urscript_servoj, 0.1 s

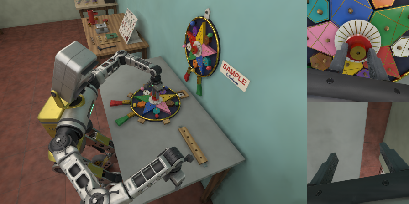R joints 91 50 -80 82 -91 101 -6, 506 -300 99, 0 0 -100, 62 -78 0, 80. L joints 100 60 -97 101 95 -90 -108, 445 300 68, 0 0 -100, -54 84 0, 37. Torso joints 292. Base. Camera 433 -613 900, 0 71 -70, 100 0 0
servoj([1.5881, 0.8650, -1.3905, 1.4384, -1.5862, 1.7634, -0.1011]) # right
rq_move(69) # right
servoj([1.7466, 1.0540, -1.6986, 1.7587, 1.6628, -1.5774, -1.8769]) # left
rq_move(169) # left
set_torso([0.292])
set_base([0.000, 0.000, 0.0000])

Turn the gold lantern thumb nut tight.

servoj([1.5893, 0.8649, -1.3901, 1.4379, -1.5856, 1.7649, -0.1013]) # right
servoj([1.7472, 1.0504, -1.6980, 1.7514, 1.6695, -1.5830, -1.3618]) # left
set_base([0.000, 0.000, 0.0003])
